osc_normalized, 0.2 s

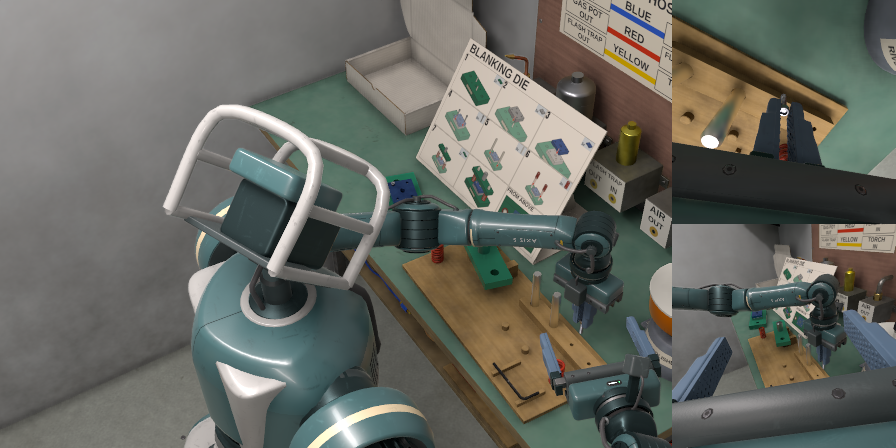R 414 -167 336, 32 95 -7, 94 -31 11, 110. L 577 35 81, 2 0 -100, 30 -96 1, 9. Base. Camera -130 -765 1275, 23 70 -67, 92 -39 -9

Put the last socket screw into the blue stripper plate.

[0.000, 0.000, 0.000, 0.000, 0.000, 0.000, -1.00, 0.019, 0.081, 0.165, -0.043, -0.121, 0.167, 1.00, 0.000, 0.000, 0.000]
